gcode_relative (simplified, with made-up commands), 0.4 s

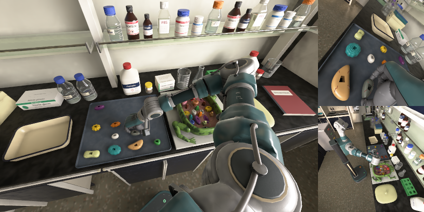R 441 -143 21, 1 0 -100, 67 74 0, 31, tips 15 15 125, 15 77 125, 6 44 67, -10 41 60, -21 40 54. Base. Head -38 49. Camera 114 -52 601, 51 -40 -76, -61 -79 0

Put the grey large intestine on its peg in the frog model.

G91 G1 X-1.8 Y-3.2 Z26.8 A0.0 B0.0 C0.0 S15.8
M100 (middle) 0.0 1.0 -1.1
M100 (ring) 0.1 1.2 -0.9
